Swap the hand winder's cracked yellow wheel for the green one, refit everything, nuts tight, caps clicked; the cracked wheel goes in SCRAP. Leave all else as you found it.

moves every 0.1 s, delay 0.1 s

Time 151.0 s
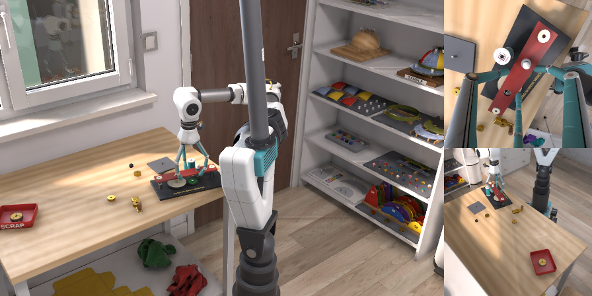C530 R468761656497600504539504408068t500471701i539525700m461525700e547695696

R501499499
hold
R501499500
hold
R500500499
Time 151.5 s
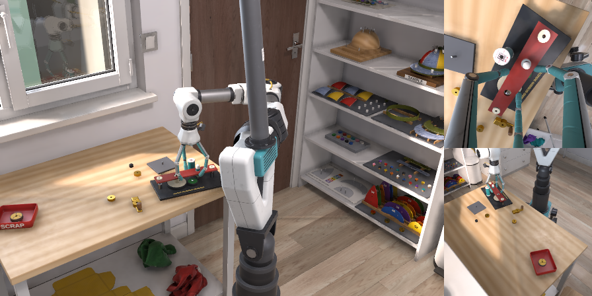C530 R468761656497600504539504408068t500471701i539525700m461525700e547695696

hold
hold
hold
hold
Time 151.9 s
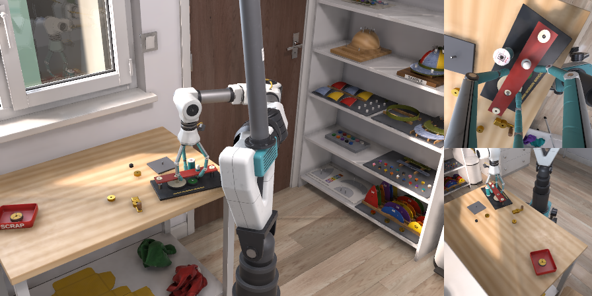C530 R468762656497600504539504408068t500471701i539525700m461525700e547695696

R501498498
R501499498
R501500498
R501502498
R501503498
R501503498
hold
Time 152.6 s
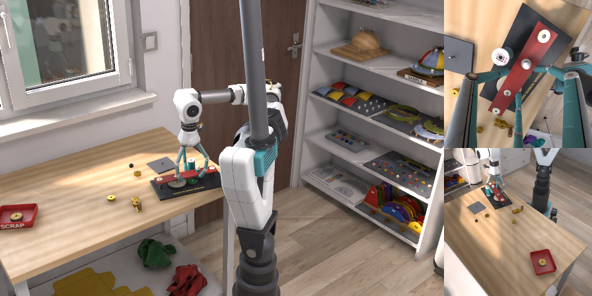C530 R468763656497600504539505408068t500471701i539525700m461525700e547695696

R501500499
hold
hold
hold
